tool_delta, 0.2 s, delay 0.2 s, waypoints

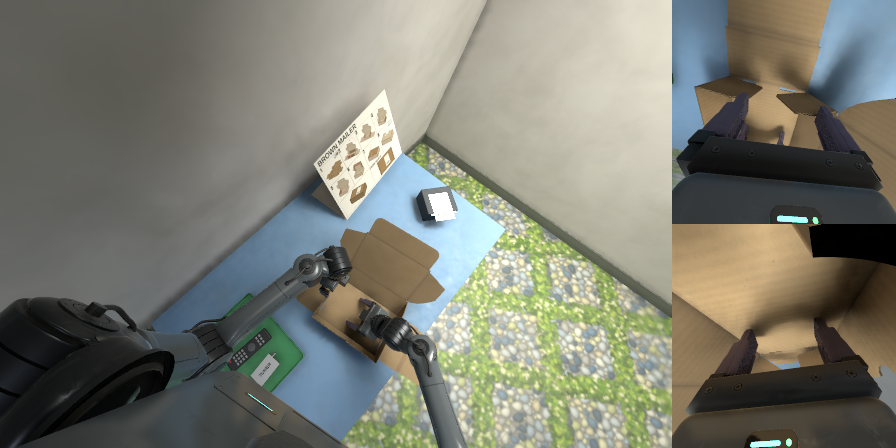R 75 955 36, -47 83 31, -55 0 -83, 80. L -7 873 135, -5 100 -8, 55 9 83, 94. Base. Camera 1775, 0 93 36, 100 0 0

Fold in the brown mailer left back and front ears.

R514506510500503500501 L501470514500501500499 B500500500
